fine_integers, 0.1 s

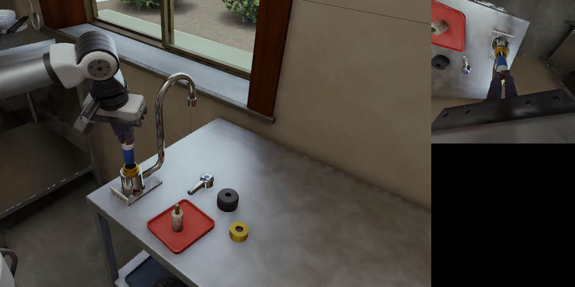R 605 254 165, 25 18 -95, -58 82 0, 8. Base. Camera 306 -305 584, 60 56 -57, 71 -70 5
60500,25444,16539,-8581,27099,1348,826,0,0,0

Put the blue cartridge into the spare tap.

60500,25444,15839,-8586,27090,1343,0,-4,-4,-2
